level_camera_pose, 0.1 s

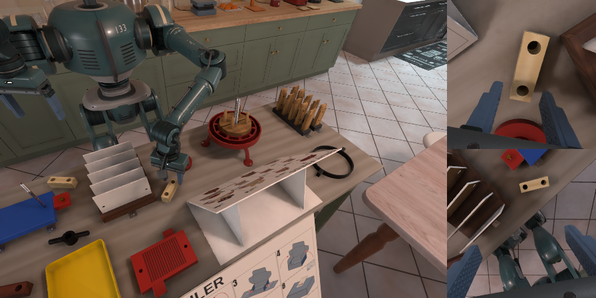R -475 389 489, 0 100 1, -100 0 0, 98. L -139 629 465, -1 100 0, -96 -1 26, 44. Base. Camera 677, 4 71 70, 100 -6 0
R381597372500600501400500500098 L465657366499600500404499526044 B500500500

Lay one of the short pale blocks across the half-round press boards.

L465662366
